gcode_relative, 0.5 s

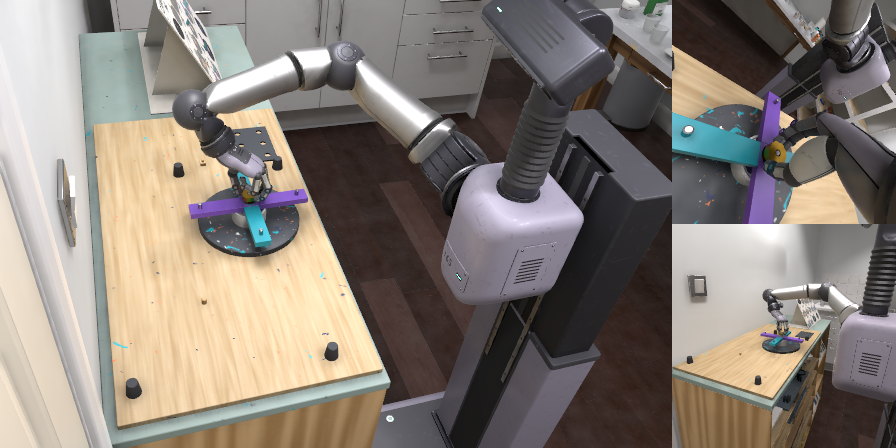R 424 -290 86, 0 0 -100, -89 45 0, 22, tips 13 22 104, 20 56 105, 5 57 105, -8 34 52. Base. Camera 620 656 898, -28 -69 -67, -95 30 9

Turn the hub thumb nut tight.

G91 G1 X-0.2 Y-0.3 Z-0.4 A0.1 B0.0 C-60.5 S7.8
M100 (thumb) -1.7 -12.3 4.5
M100 (index) 0.4 6.1 1.3
M100 (middle) 0.3 5.5 2.3
M100 (ring) 0.0 0.0 -2.3
